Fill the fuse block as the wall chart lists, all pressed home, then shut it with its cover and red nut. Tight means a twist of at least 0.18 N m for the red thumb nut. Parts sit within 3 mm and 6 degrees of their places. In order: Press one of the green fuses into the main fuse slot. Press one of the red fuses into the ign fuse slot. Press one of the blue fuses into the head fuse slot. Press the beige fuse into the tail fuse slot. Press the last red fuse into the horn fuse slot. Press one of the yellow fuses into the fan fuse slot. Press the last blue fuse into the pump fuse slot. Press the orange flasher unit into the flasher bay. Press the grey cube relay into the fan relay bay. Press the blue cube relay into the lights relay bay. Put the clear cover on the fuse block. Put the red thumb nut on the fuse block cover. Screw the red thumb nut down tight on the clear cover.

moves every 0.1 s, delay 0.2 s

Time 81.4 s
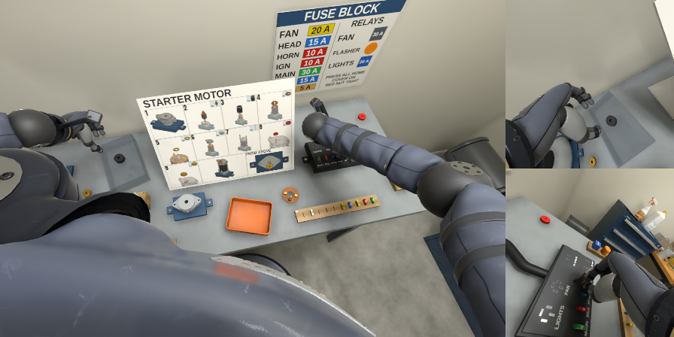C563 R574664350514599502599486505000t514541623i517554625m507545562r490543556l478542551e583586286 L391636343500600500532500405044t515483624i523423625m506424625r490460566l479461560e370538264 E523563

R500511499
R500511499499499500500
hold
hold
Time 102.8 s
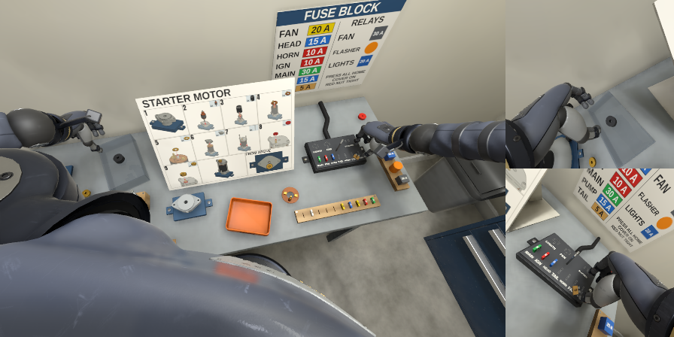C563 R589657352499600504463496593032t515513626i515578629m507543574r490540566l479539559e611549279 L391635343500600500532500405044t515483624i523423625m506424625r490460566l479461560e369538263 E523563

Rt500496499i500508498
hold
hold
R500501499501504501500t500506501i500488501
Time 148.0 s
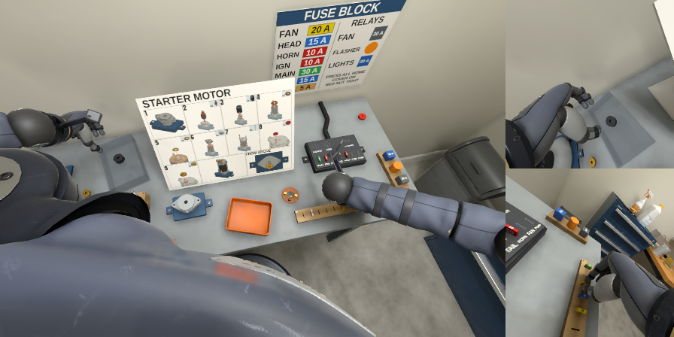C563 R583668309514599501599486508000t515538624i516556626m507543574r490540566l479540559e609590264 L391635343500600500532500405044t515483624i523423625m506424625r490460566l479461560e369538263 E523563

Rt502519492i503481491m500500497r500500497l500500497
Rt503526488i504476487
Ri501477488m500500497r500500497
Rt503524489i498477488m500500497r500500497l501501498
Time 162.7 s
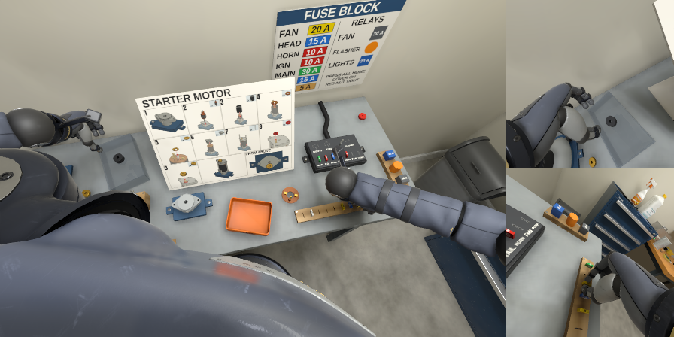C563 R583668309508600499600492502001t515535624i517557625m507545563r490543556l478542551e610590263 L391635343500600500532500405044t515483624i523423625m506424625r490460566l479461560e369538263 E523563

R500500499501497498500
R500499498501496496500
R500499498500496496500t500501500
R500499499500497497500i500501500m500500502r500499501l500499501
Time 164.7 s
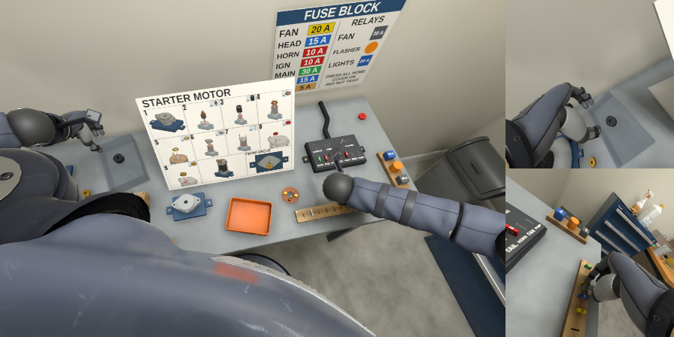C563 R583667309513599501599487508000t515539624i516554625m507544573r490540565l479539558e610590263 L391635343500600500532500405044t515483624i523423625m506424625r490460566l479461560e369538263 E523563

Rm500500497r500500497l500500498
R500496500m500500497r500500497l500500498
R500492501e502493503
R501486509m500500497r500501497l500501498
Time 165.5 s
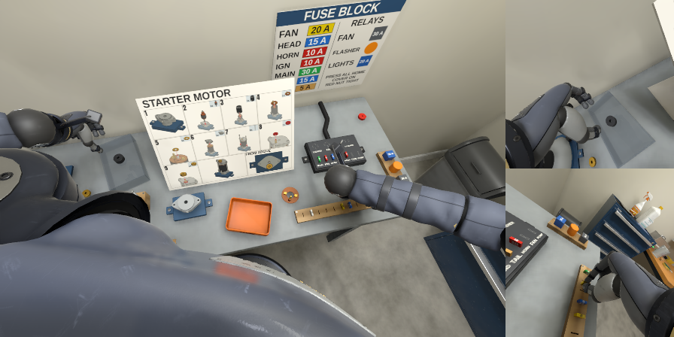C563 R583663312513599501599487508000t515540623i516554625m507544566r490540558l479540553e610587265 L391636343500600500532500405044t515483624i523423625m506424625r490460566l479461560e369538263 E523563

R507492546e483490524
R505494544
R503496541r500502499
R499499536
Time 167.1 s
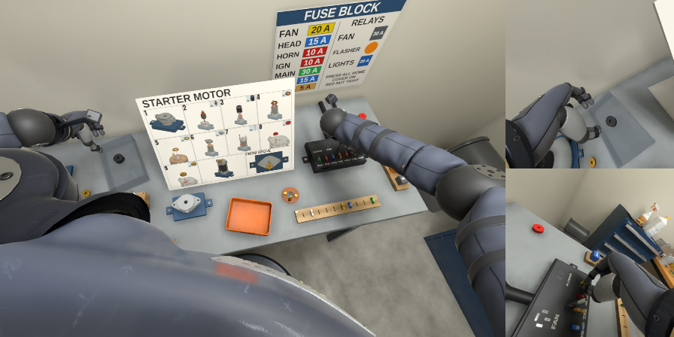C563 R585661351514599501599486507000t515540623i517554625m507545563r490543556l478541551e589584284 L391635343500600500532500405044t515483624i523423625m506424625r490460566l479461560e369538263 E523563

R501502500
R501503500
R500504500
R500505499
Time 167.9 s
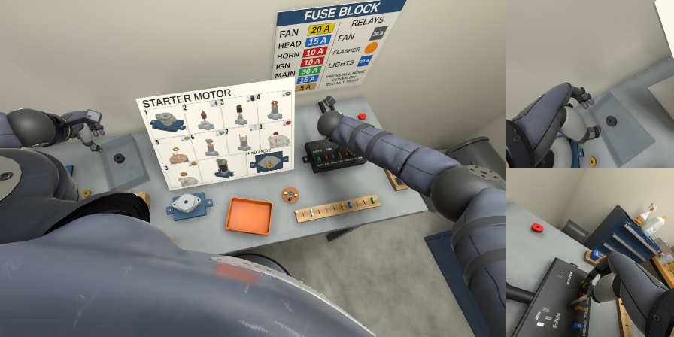C563 R585662351516599502598484507000t515540623i517554625m507545563r490543556l478541551e588585284 L391635343500600500532500405044t515483624i523423625m506424625r490460566l479461560e370538263 E523563

hold
R500505499t504521491i504477489
Rt506530485i507469482
R499507499t506532483i507468480
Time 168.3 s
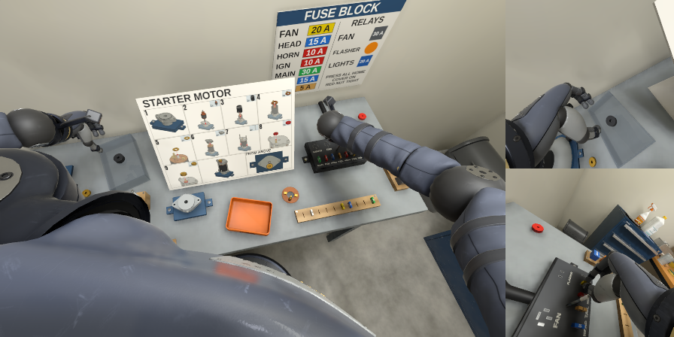C563 R585662352516599503598484507000t515541623i517554625m507545563r490543556l478541551e587586284 L391635343500600500532500405044t515483624i523423625m506424625r490460566l479461560e370538263 E523563

R499508499
R499509498
R499510498
R499511498499500500500
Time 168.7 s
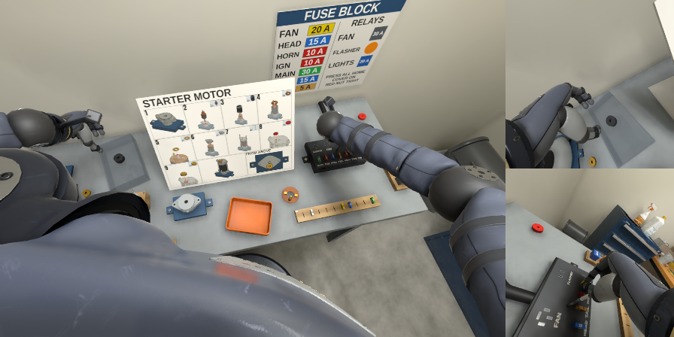C563 R585663352517599503598483506000t515541623i516554624m507545563r490543556l478541551e587586284 L391635343500600500532500405044t515483624i523423625m506424625r490460566l479461560e370538263 E523563

R500512498
R500512498
hold
hold
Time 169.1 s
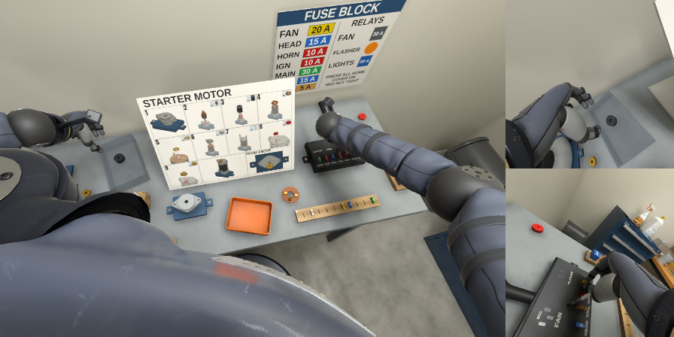C563 R585663352517598503598482506000t514542623i516554624m507545563r490543556l478541551e586586285 L391635343500600500532500405044t515483624i523423625m506424625r490460566l479461560e370538264 E523563

R500512498
R500514498
R500514498e496502500
R500515498
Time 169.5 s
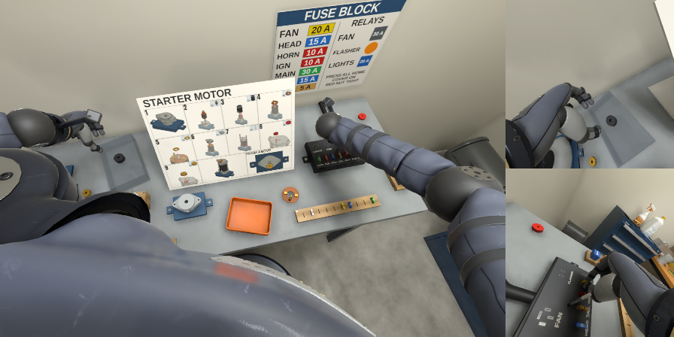C563 R585663352518598503598482506000t514542623i516554624m507545563r490543556l478541551e586586285 L391635343500600500532500405044t515483624i523423625m506424625r490460566l479461560e370538264 E523563

R500516498
R500517498
hold
hold
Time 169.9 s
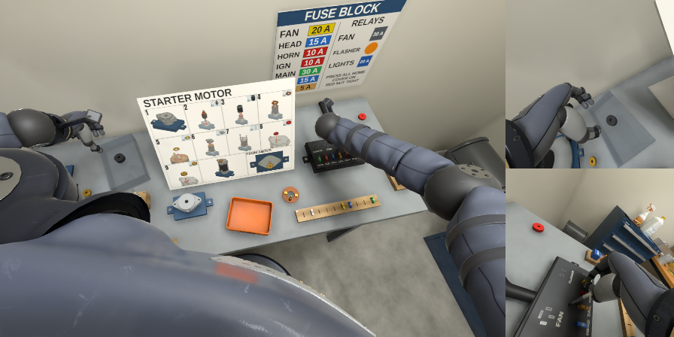C563 R585664352518598503598482506000t514543622i516555625m507545563r490543556l478541551e586586285 L391636343500600500532500405044t515483624i523423625m506424625r490460566l479461560e370538264 E523563

hold
R502510498t503515493i504481492
R502506499t500499500i500499500
R502503501499500502500t499498500i496501500
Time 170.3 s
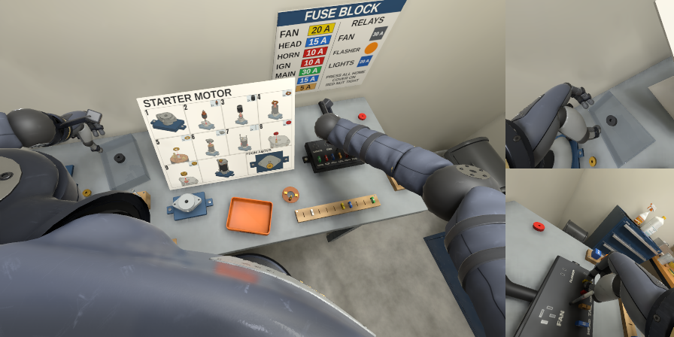C563 R585665352518598503598482506000t514544622i516556625m507545563r490543556l478541551e585586285 L391635343500600500532500405044t515483624i523423625m506424625r490460566l479461560e370538264 E523563

R503501502
R502500500i498500499
R502498499
R502493498
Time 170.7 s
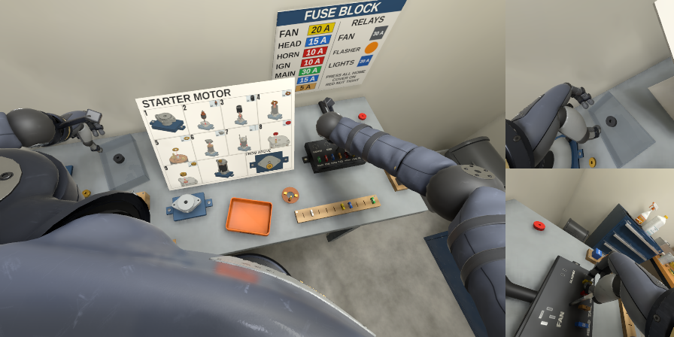C563 R585664351516599502599484507000t513542621i516558626m507545563r490543556l478541551e586586284 L391635343500600500532500405044t515483624i523423625m506424625r490460566l479461560e369538263 E523563

R502487494
R504488477
R505493458t500498501m500499503r500498502l500499502e538496479
R499499448t500496502m500500504r500499504l501497503e534500476
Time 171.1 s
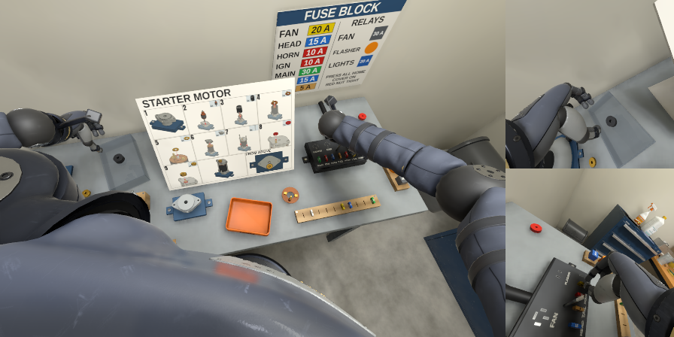C563 R586660349516599502599484507000t514541622i516558625m507545563r490543556l478541551e589584283 L391635343500600500532500405044t515483624i523423625m506424625r490460566l479461560e369538263 E523563

R491502448499500501500t501495502m500498505r500497504l501498505e525504478
R485505449499499501500t501496501m499499506r500499505e518508479
R482506451499499501500t501497501m499501504r500500504l500500503e513510481
R482508452i499501501m500501504r500500504e508511483
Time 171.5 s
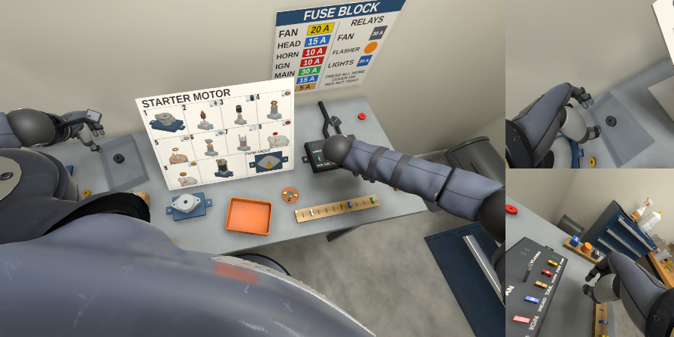C563 R584660328515599502599485507000t515537624i516558625m507543568r490540560l479539555e603584275 L391635343500600500532500405044t515483624i523423625m506424625r490460566l479461560e369538263 E523563

R486510457r500500502l500500502e505511485
R492514474499500501500m500500502r500500502
R497516490m500500502l501500502
R499511499r500500501
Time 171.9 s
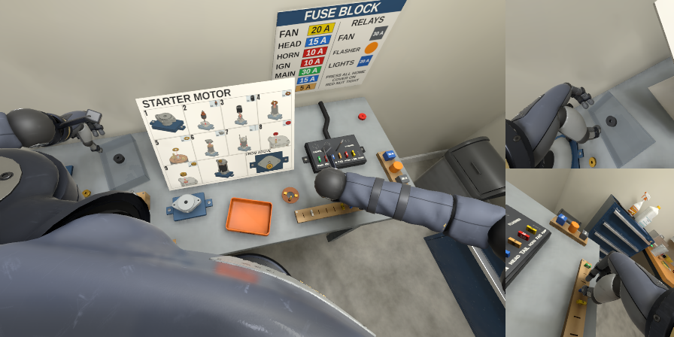C563 R577664308514599502599486508002t515535624i516560626m507544573r490540565l478539558e607589267 L391635343500600500532500405044t515483624i523423625m506424625r490460566l479461560e369538263 E523563

R500505501
hold
R500500500
hold
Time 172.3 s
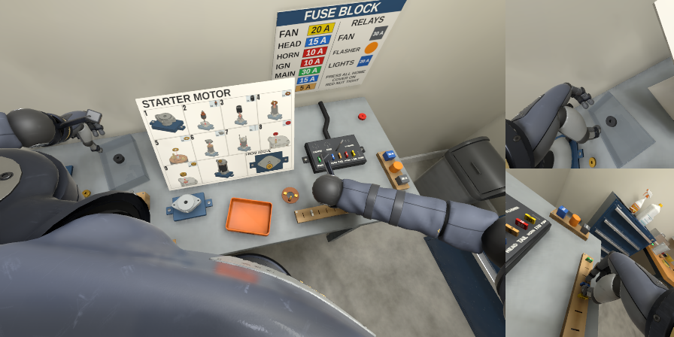C563 R577668307514599501599486508002t515535625i516559626m507544574r490541566l479539560e606591265 L391636343500600500532500405044t515483624i523423625m506424625r490460566l479461560e369538263 E523563

hold
hold
R499500500
hold
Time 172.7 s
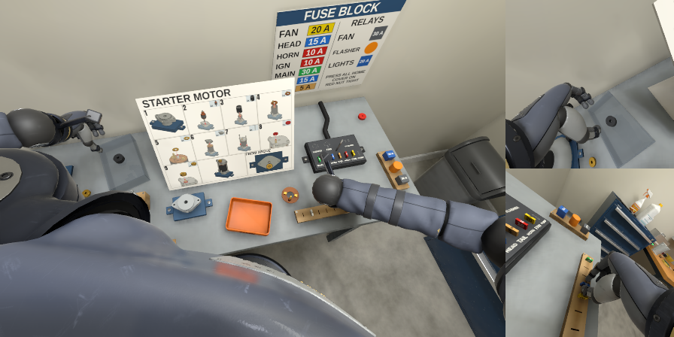C563 R577668308513599501599486508002t515535625i516559626m507544574r490541566l479539560e606591265 L391635343500600500532500405044t515483624i523423625m506424625r490460566l479461560e369538263 E523563

R499500500
hold
hold
Rt500505500i501494500
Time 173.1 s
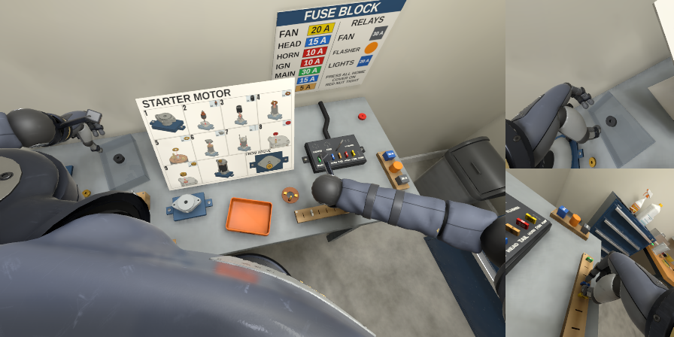C563 R577668308513599501599486508002t515535625i516559626m507544574r490541566l479539560e606592265 L391635343500600500532500405044t515483624i523423625m506424625r490460566l479461560e369538263 E523563

R500501500i501493500
Rt500505500i501492499
Rt500501500i501496499
Rt501509497i502489496m500500499r500500499l500500499
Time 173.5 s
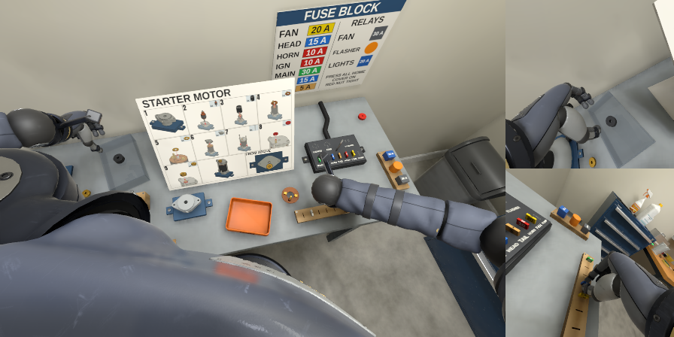C563 R576668308514599501599486508000t515538625i516555627m507544574r490541566l479539560e606592265 L391635343500600500532500405044t515483624i523423625m506424625r490460566l479461560e369538263 E523563

Rt502518493i503482493m500500497r500500497l500500497
Rt503524489i504480490l501500497
Rt503525489i504481491m500500497r500500497
R500500500t503524490m500500497r500500497l501501497
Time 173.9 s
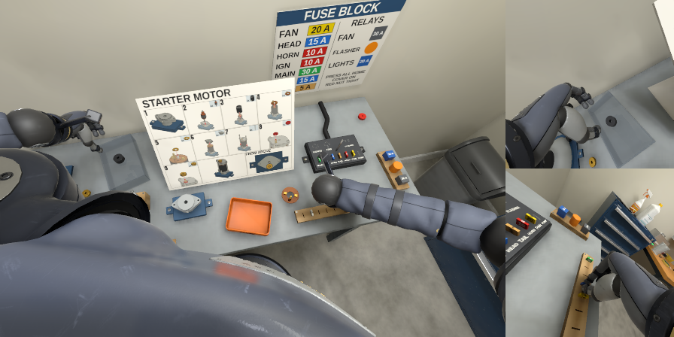C563 R577668308514599501599486508000t515537625i517551625m507544572r490541564l479539558e606592265 L391635343500600500532500405044t515483624i523423625m506424625r490460566l479461560e369538263 E523563

R500495500t503521492i504478490m500500497
R501490501m500500497r500500497l500500498
R505485510m500500497r500500497l500500498
R511483521
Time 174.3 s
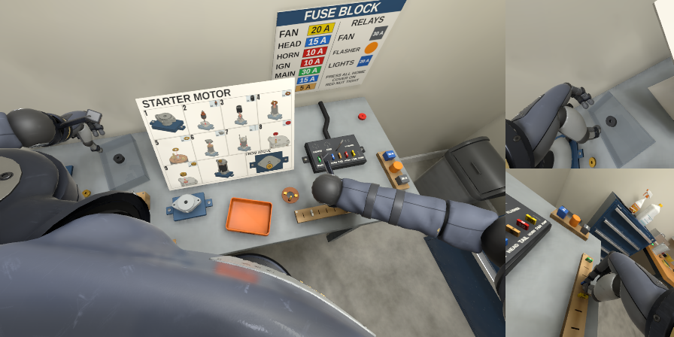C563 R576667308513599501599486508000t515540624i517553626m507544569r490540561l479540555e606591265 L391635343500600500532500405044t515483624i523423625m506424625r490460566l479461560e369538263 E523563

R518486533m500500497r500501498l500501498e502484512
R522490542e498484515
R523492546e494487516
R522493546m500501498r499501499l500501499e492490515
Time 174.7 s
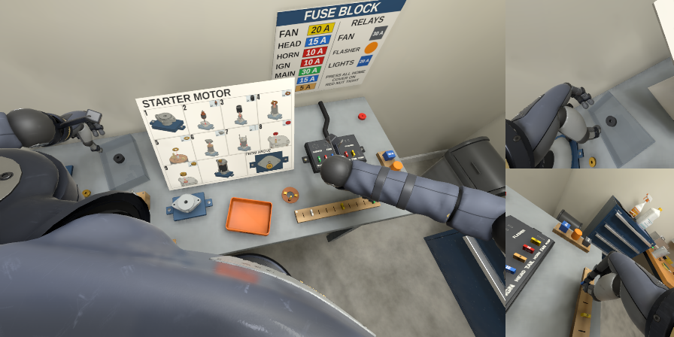C563 R582660319514599501599486508000t515540624i517553626m507544565r490541558l479540552e608587268 L391635343500600500532500405044t515483624i523423625m506424625r490460566l479461560e369538263 E523563

R520493544e488492517
R516495543e484493518
R507498540t504520491r500501499l500501500
R499502534
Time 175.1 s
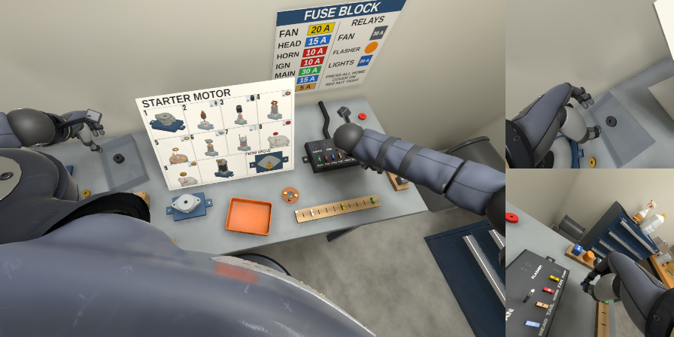C563 R591657338513599500599487508000t515540624i517553626m507545563r490542557l478541551e604582275 L391635343500600500532500405044t515483624i523423625m506424625r490460566l479461560e369538263 E523563

R496508524
R497512513
R499509505
hold
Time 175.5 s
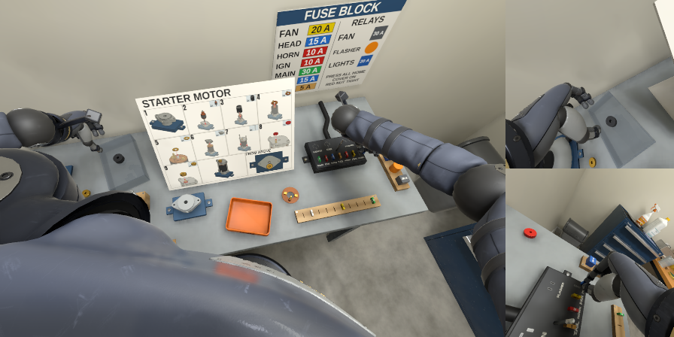C563 R592658351513599500599487508000t515540624i517553626m507545563r490543556l478542551e594582282 L391635343500600500532500405044t515483624i523423625m506424625r490460566l479461560e369538263 E523563

R500501500
hold
hold
hold
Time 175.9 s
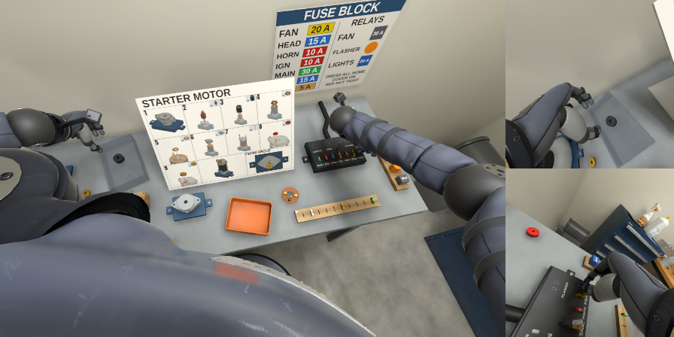C563 R591661353513599501599487508000t515540624i517553626m507545563r490543556l478542551e591583283 L391635343500600500532500405044t515483624i523423625m506424625r490460566l479461560e369538263 E523563

R500500500499500498500
R500501500498500497500
R500503500
R501504500
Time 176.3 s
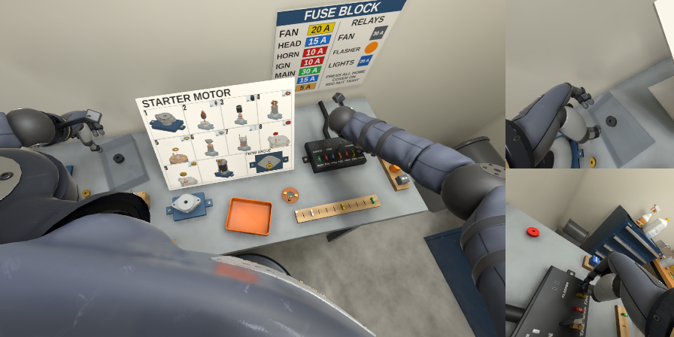C563 R591661353515599500599485508000t515540624i517553626m507545563r490543556l478542551e590583284 L391635343500600500532500405044t515483624i523423625m506424625r490460566l479461560e369538263 E523563

R500504500
R500504499
R500505499
hold
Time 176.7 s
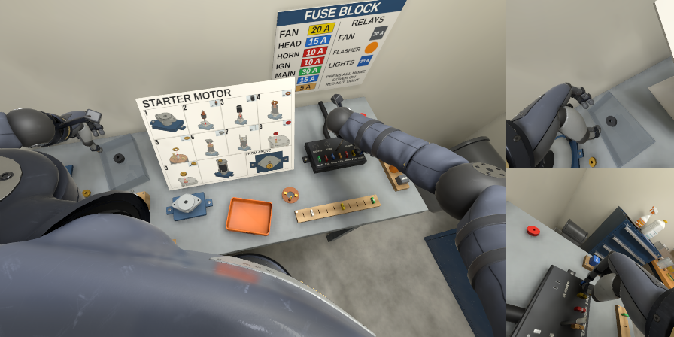C563 R591662353516599499598484508000t515540624i517554626m507545563r490543556l478542551e589584284 L391635343500600500532500405044t515483624i523423625m506424625r490460566l479461560e370538263 E523563

hold
Rt505520492
hold
hold
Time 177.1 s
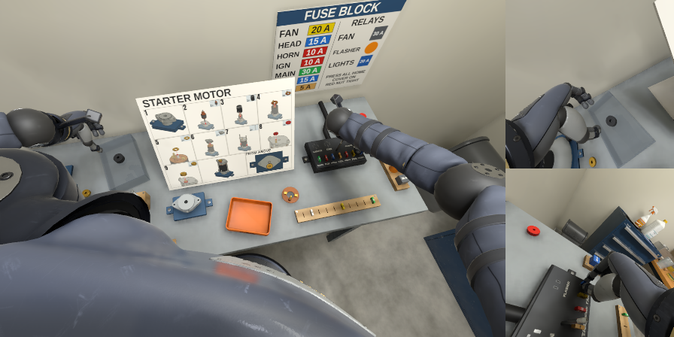C563 R591662353516599500598484508000t515540624i517554626m507545563r490543556l478542551e588584284 L391635343500600500532500405044t515483624i523423625m506424625r490460566l479461560e370538263 E523563

R499505499500500500500t506529486i506469483
R499505499500500499500t506534481i507464478
R499506499t507534481
R499508498499500499500i508464478
R499509498
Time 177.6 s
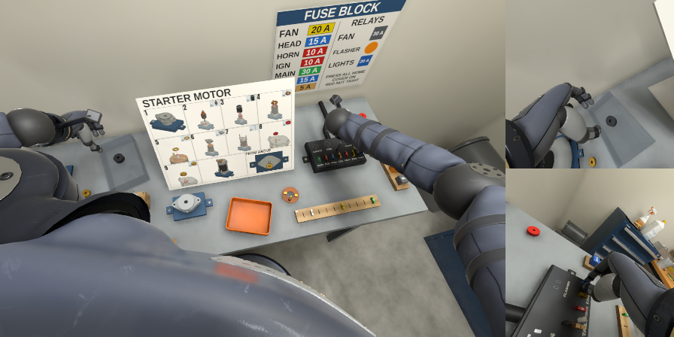C563 R591662353518598500598482508000t515541623i516553626m507545563r490543556l478542551e588584284 L391635343500600500532500405044t515483624i523423625m506424625r490460566l479461560e369538263 E523563

R499509498
R500510498500500500500
R500511498
hold
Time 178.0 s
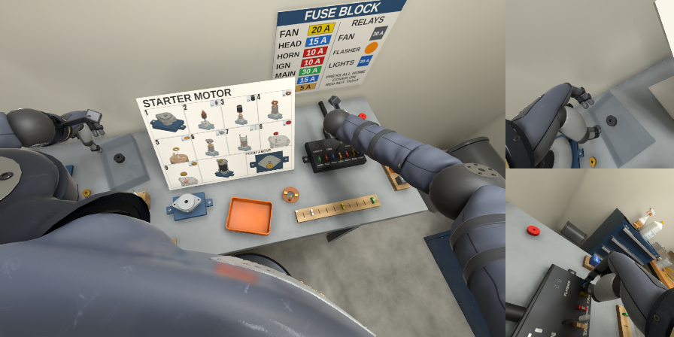C563 R591663353519598500598481508000t515541623i516554626m507545563r490543556l478542551e587585285 L391635343500600500532500405044t515483624i523423625m506424625r490460566l479461560e370538263 E523563

R500510498
hold
hold
R500511498
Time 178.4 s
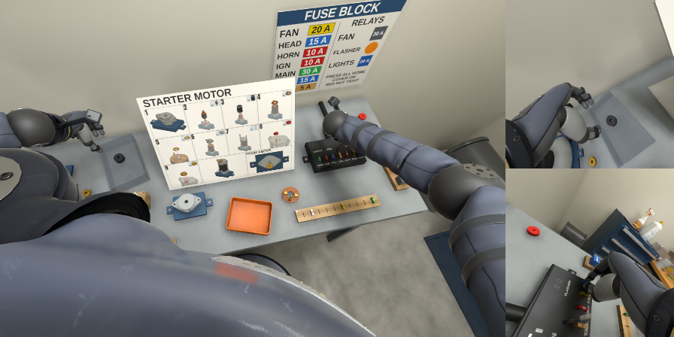C563 R591663353520598501598480508000t515542623i516554626m507545563r490543556l478542551e587585285 L391635343500600500532500405044t515483624i523423625m506424625r490460566l479461560e370538264 E523563

R499513498t507532483
R499514498499500500500t505532482i508462477
R499514497
R499513497
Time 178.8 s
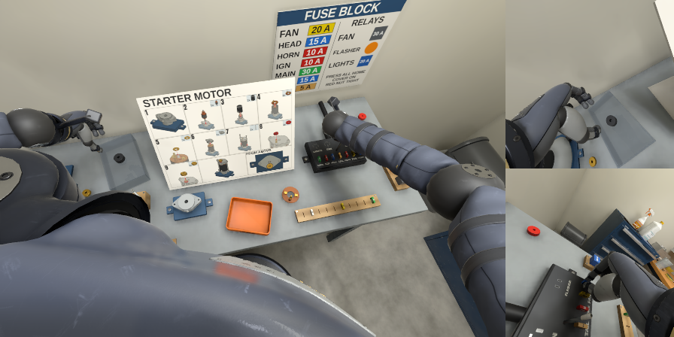C563 R591664353520598501598480508000t515542623i516555626m507545563r490543556l478542551e586585285 L391635343500600500532500405044t515483624i523423625m506424625r490460566l479461560e370538264 E523563

R500513497
R500513497
hold
hold
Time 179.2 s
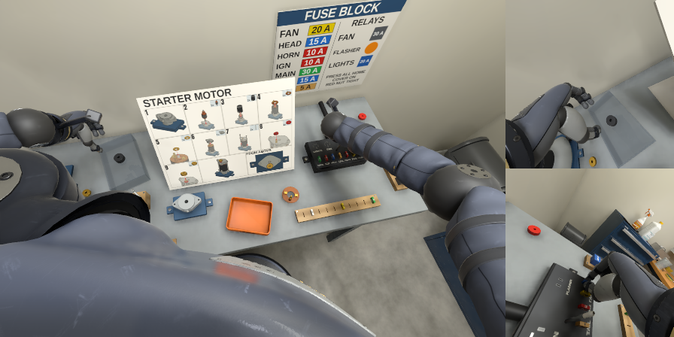C563 R591664353521598501597479508000t514543622i516555626m507545563r490543556l478542551e585586285 L391635343500600500532500405044t515483624i523423625m506424625r490460566l479461560e370538264 E523563

R501509498498500502500t503516493i504478491
R502506499498500503500t500499500i500499500
R502503500499500504500t500499500i500501500
R502501500499500503500t500497500i500502499
R502500500499500502500t500496500i500503499
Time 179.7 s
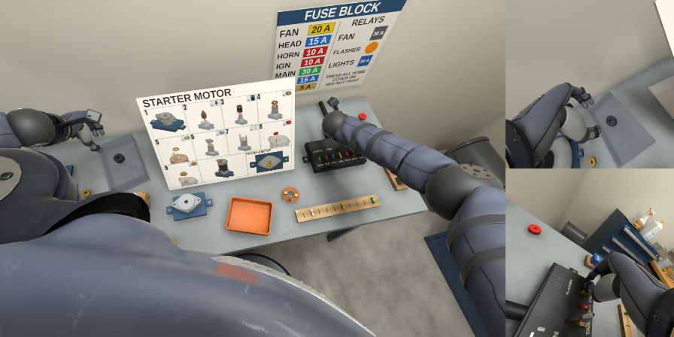C563 R591664353519598500598481508000t514543622i516557627m507545563r490543556l478542551e586586285 L391635343500600500532500405044t515483624i523423625m506424625r490460566l479461560e370538263 E523563

R502499500
R501495500t501497500
R500491500e505492502
R500488500t501499501i500501500m500500502r500499502l500499501
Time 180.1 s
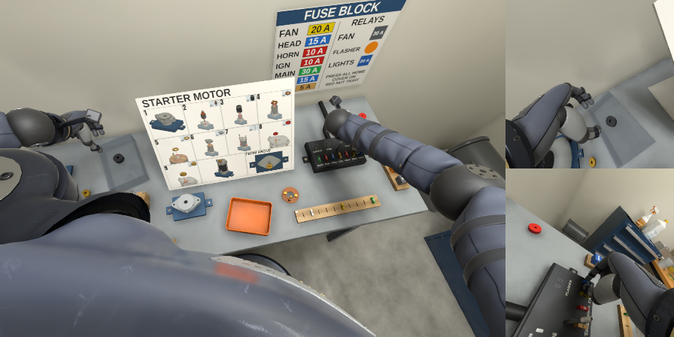C563 R591664353516599499598484509000t514538622i516560626m507545563r490543556l478542551e587585284 L391635343500600500532500405044t515483624i523423625m506424625r490460566l479461560e369538263 E523563

R500487500t500499502i500500499m500499505r500499504l501498503
R500492500t500498502i500499500m500497506r500499503l501498506
Ri500499500m500500505r500499506l500499504
R500500499i500499500m500501504
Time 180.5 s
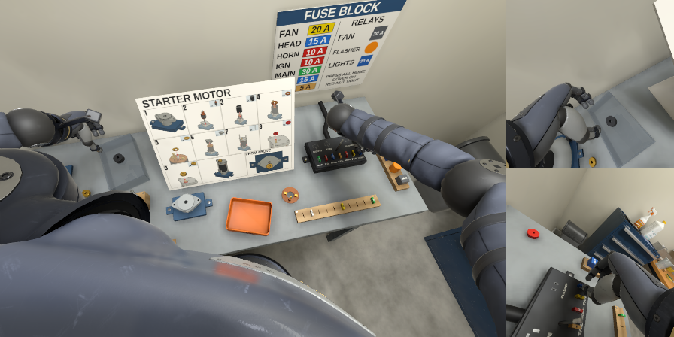C563 R591658353516599499598484509001t515537624i516560625m507544566r490541559l478540553e590582285 L391635343500600500532500405044t515483624i523423625m506424625r490460566l479461560e369538263 E523563

Rm499501504r500499505l500500502
Rr500500502
R499500500t500504500i500495500m500499503r500500502l501499503
R490500498500500502500t500505500
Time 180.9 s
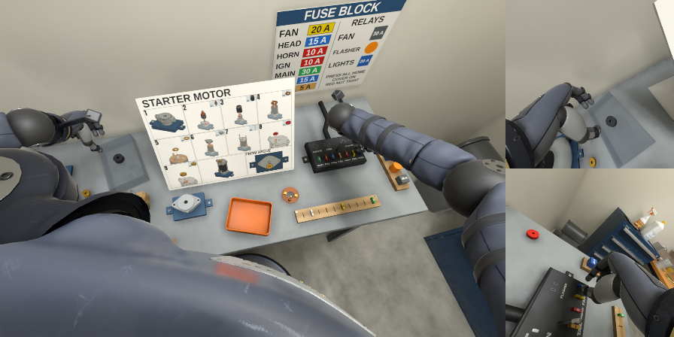C563 R591658353516599499598484509001t515535624i516560626m506544572r490540565l478540557e590582284 L391635343500600500532500405044t515483624i523423625m506424625r490460566l479461560e369538263 E523563

R479500496501500504500t500505500i500494500m500500501
R471500495501500505500t500505500i501494500
R468501494501500505500t501503499i501495499
R472503495500500504500t501511497i502488496m500500498r500500498l500501498
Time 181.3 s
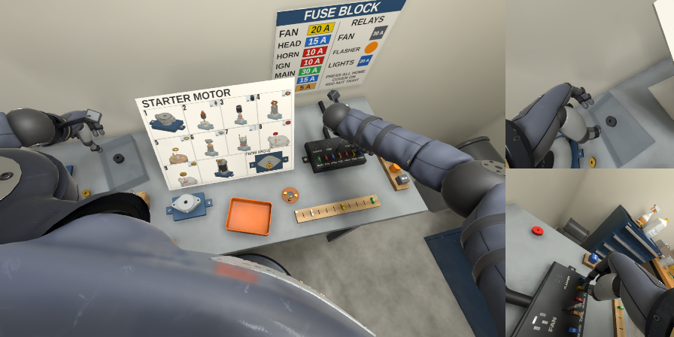C563 R585658352512599500599488508000t515540624i516554626m506543574r490540566l479539560e590582284 L391635343500600500532500405044t515483624i523423625m506424625r490460566l479461560e369538263 E523563

R480505497500500503500t501512496i502488496m500500497r500500497l501500497
R490506498t500505499i500499499m500500497r500500497l501500497
R498506499t500503499i500501500m500500498r500501498l500500498
R501506500m500500501r500501500l500500501
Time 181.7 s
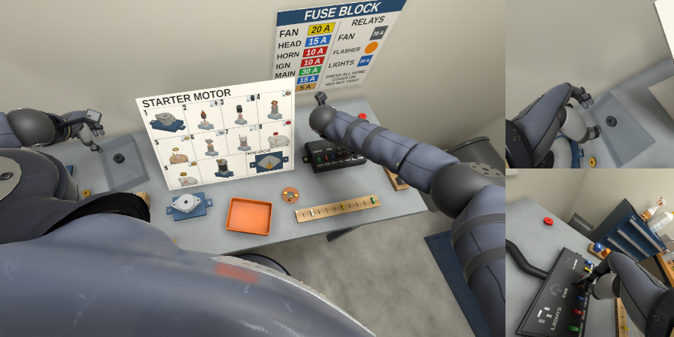C563 R574660350507600500599493508000t514540625i517550625m506544572r490540564l479539557e587584285 L391635343500600500532500405044t515483624i523423625m506424625r490460566l479461560e369538263 E523563

R500506499t500503499i500501500m500500502r500500502l500500502
R500505499t501512497i501492497m500500501r500500501l500500501
R500506499m500500499r500500499
R500507499m500500498l500501499
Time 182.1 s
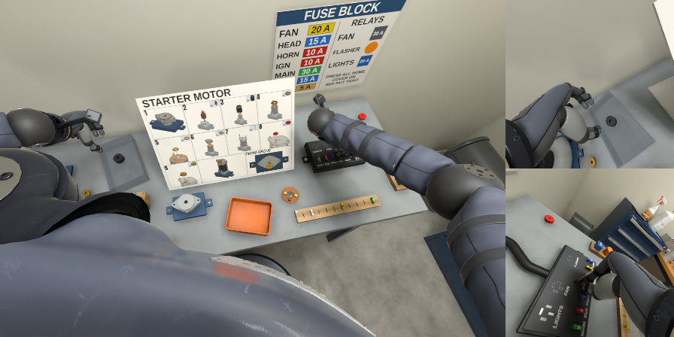C563 R574662350507600501599493508000t514539625i517551625m506544572r490541564l479539558e586586285 L391635343500600500532500405044t515483624i523423625m506424625r490460566l479461560e369538263 E523563

Rr500500498
Ri502492497l501500499
Rm500500499
Ri501492497
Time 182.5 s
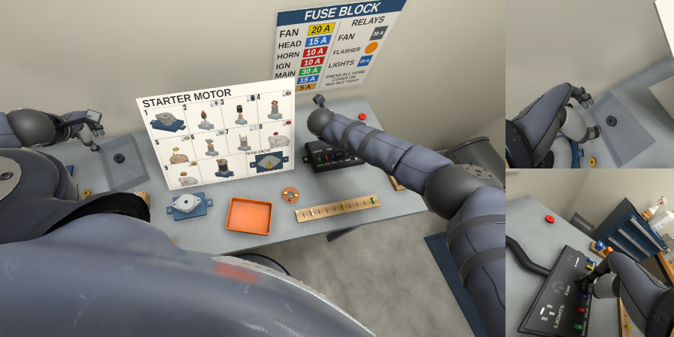C563 R574662350507600501599493508000t514540625i517549625m506544570r490541563l478540557e586586285 L391635343500600500532500405044t515483624i523423625m506424625r490460566l479461560e370538263 E523563

hold
R501505499
R501501499e501496501
R499496498
R490493496t502513496
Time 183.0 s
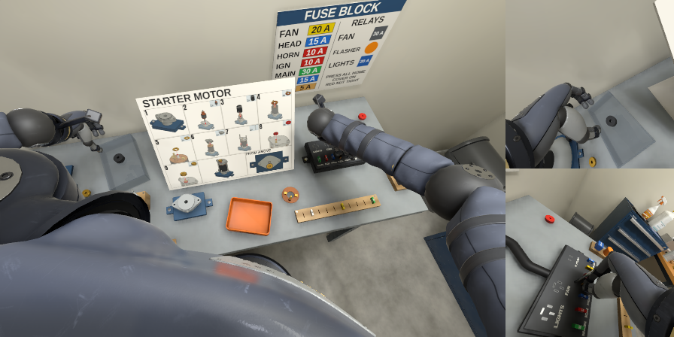C563 R574662350507600501599493508000t514539626i517549625m506544570r490541562l479540556e586586285 L391635343500600500532500405044t515483624i523423625m506424625r490460566l479461560e370538263 E523563

R479491495t501504499i500502501m500500501r500500501
R469493493m500500503r500500502l500500502
R466498491m500500503r500500503
R472503493t502511496i501491497m500500501r500500501l500500501
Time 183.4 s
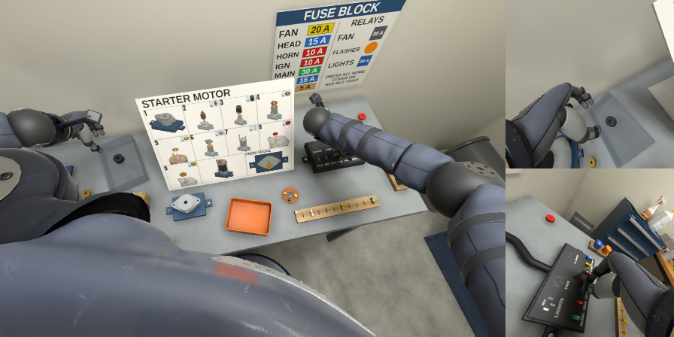C563 R569659348507600500599493508000t514539626i517550625m506544570r490541562l479539556e585585285 L391635343500600500532500405044t515483624i523423625m506424625r490460566l479461560e369538263 E523563

R482506496t502512496i502490496m500500499r500500499l500500499
R492507498t502512496i502489496m500500497r500500497l500500498
R499506499m500500497l501500498
R500506499t501505498i500495498m500500497r500500497l501501498
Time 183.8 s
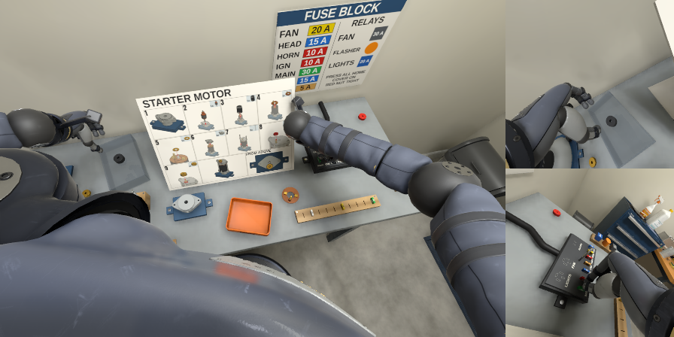C563 R557660346507600500599493508000t514542625i517551626m506544572r490541564l479539558e579587286 L391636343500600500532500405044t515483624i523423625m506424625r490460566l479461560e370538263 E523563

R500507499i500495498m500500497l500501498
R501509499t501507497i501492497m500500499r499501499
R502510499t502515494i503484494m500500499r499501499
R502510499t503519493i504478490m500501498r500501498l500500499
